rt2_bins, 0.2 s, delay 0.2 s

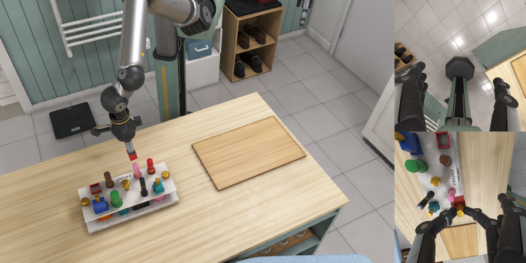R -13 -769 204, 2 9 -100, -57 82 6, 9, tips 0 -14 144, 23 78 145, 0 13 146, -23 82 143. L 484 29 315, 0 0 -100, 0 -100 0, 126, tips 0 76 145, 23 -74 147, 0 -74 147, -23 -74 147. Base. Camera 378 -1441 1122, -16 65 -75, 97 24 0

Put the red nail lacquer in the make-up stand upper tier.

0 102 101 132 129 127 127 255 128 128 128 128 128 128 128 128 128 128 128 128 128 128 128 128 128 128 0 128 128 128 128 128 128 128 128 128 128 128 128 128 128 128
